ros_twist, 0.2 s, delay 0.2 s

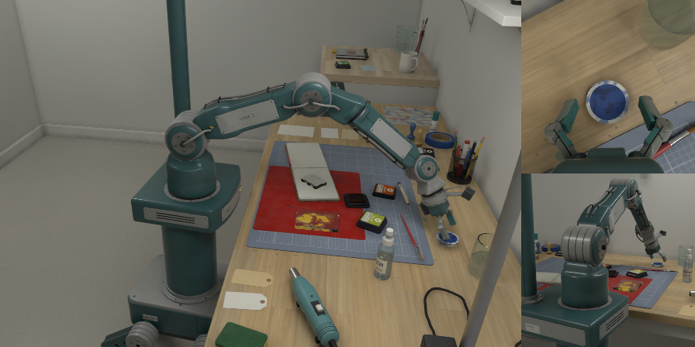R 768 20 36, 53 -18 -83, -32 -95 0, 70. Base. Camera 485 -1144 798, -19 86 -48, 97 23 2

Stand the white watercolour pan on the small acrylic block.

twist: {linear: {x: 0.000, y: 0.003, z: -0.035}, angular: {x: 0.00, y: 0.00, z: 0.00}}
gripper: {position: 0.070}
cmd_vel: {linear: {x: 0.000, y: 0.000}, angular: {z: 0.00}}
